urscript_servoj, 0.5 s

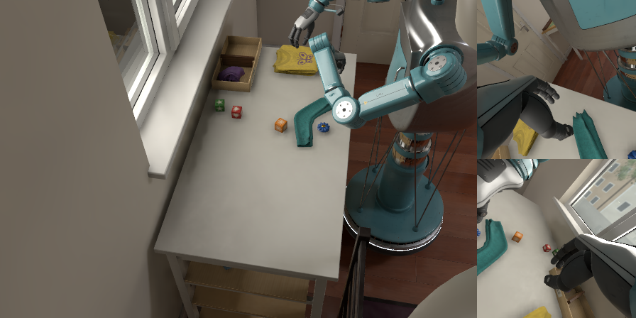R joints 27 52 -19 123 62 -66 1, 466 -224 223, 14 11 -98, 76 63 18, 26, tips 15 26 124, 21 67 125, 4 68 126. L joints 58 3 -65 93 76 -86 -47, 335 -97 171, 3 2 -100, 56 83 4, 62, tips 15 -8 124, 21 -85 125, 4 -85 125. Torso joints 331. Base. Camera 496 1369 1423, 10 -63 -77, -99 -9 -6
servoj([0.4781, 0.9080, -0.3342, 2.1384, 1.0764, -1.1512, 0.0101]) # right
rq_move(185) # right
set_thumb([0.015, 0.026, 0.124]) # right
set_index([0.021, 0.067, 0.125]) # right
set_middle([0.004, 0.068, 0.126]) # right
servoj([1.0123, 0.0447, -1.1271, 1.6147, 1.3261, -1.4976, -0.8156]) # left
rq_move(91) # left
set_thumb([0.015, -0.008, 0.124]) # left
set_index([0.021, -0.085, 0.125]) # left
set_middle([0.004, -0.085, 0.125]) # left
set_torso([0.331])
set_base([0.000, 0.000, 0.0000])

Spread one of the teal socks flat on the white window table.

servoj([0.4774, 0.9068, -0.3352, 2.1392, 1.0743, -1.1512, 0.0113]) # right
set_middle([0.004, 0.067, 0.126]) # right
servoj([1.1658, -0.0935, -1.2514, 1.4190, 1.5243, -1.5098, -1.0503]) # left
rq_move(90) # left
